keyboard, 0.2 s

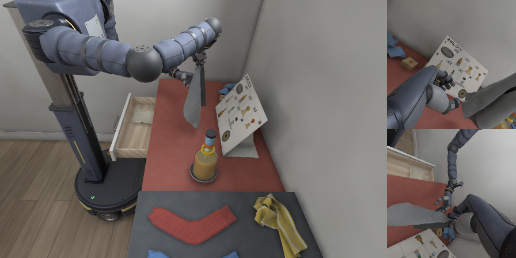R 66 413 862, 34 91 25, -69 6 72, 0, tips 13 41 125, 22 49 125, 4 49 126, -13 47 121, -27 49 109. L 45 610 1006, 34 21 -92, -94 0 -35, 30, tips 15 -24 124, 21 -69 125, 4 -69 125, -13 -69 122, -28 -71 109. Base. Camera 1572, 6 69 72, 100 -8 0

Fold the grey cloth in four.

R> d2 s1 i1 e4 l3 L> x1
